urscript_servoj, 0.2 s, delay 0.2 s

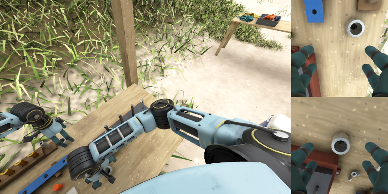R joints 58 -8 -97 96 -123 91 154, 243 129 91, 1 -1 -100, -65 76 -1, 85, tips 19 -50 131, 19 51 132, -19 51 131, -19 -50 131. L joints 91 59 -113 100 -94 69 67, 462 296 124, -1 0 -100, 90 43 -1, 85, tips 19 50 131, 19 -51 131, -19 -51 131, -19 51 131. Torso joints 781. Base. Camera 124 -24 676, 59 -24 -77, -36 -93 0
servoj([1.0049, -0.1344, -1.6967, 1.6675, -2.1437, 1.5958, 2.6949]) # right
rq_move(61) # right
set_thumb([0.019, -0.050, 0.131]) # right
set_index([0.019, 0.051, 0.132]) # right
set_middle([-0.019, 0.051, 0.131]) # right
set_ring([-0.019, -0.050, 0.131]) # right
servoj([1.5841, 1.0370, -1.9647, 1.7524, -1.6348, 1.2009, 1.1665]) # left
rq_move(60) # left
set_thumb([0.019, 0.050, 0.131]) # left
set_index([0.019, -0.051, 0.131]) # left
set_middle([-0.019, -0.051, 0.131]) # left
set_ring([-0.019, 0.051, 0.131]) # left
set_torso([0.781])
set_base([0.000, 0.000, 0.0000])

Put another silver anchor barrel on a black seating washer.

servoj([0.9985, -0.1371, -1.6996, 1.6661, -2.1532, 1.5875, 2.7033]) # right
rq_move(60) # right
set_thumb([0.019, -0.051, 0.131]) # right
set_ring([-0.019, -0.051, 0.131]) # right
servoj([1.5016, 1.0549, -1.9692, 1.5653, -1.6061, 1.1095, 0.9663]) # left
set_thumb([0.019, 0.051, 0.131]) # left
set_middle([-0.019, -0.052, 0.131]) # left
set_base([0.000, 0.000, -0.0001])
